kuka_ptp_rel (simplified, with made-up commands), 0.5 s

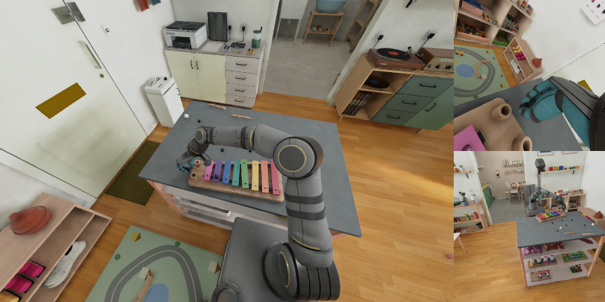R joints -14 45 49 89 -1 40 -65, 317 426 83, 1 1 -100, -40 91 0, 8, tips 13 30 104, 18 50 105, 3 51 105. Torso joints 515. Base. Head 15 52. Camera 30 161 664, 58 17 -79, 26 -97 -1

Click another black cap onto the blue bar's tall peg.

PTP_REL {A1 23.83, A2 -7.09, A3 10.39, A4 12.60, A5 4.50, A6 13.44, A7 -22.40}
GRIP(0.0)
